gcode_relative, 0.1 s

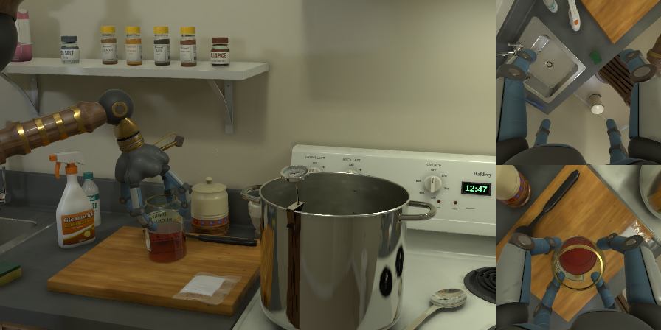R 636 -269 162, 22 -26 -94, -97 -1 -23, 90, tips 0 -56 179, 57 4 178, -1 54 178, -55 0 179. L 589 201 544, 0 0 -100, 0 -100 0, 195, tips 0 110 179, 110 0 179, 0 -110 179, -110 0 179. Camera -671 -892 651, 92 29 -25, 29 -96 -1

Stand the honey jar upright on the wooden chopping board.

T1 G91 G1 X-0.1 Y0.0 Z-1.0 A0.0 B0.0 C0.0 S75.5
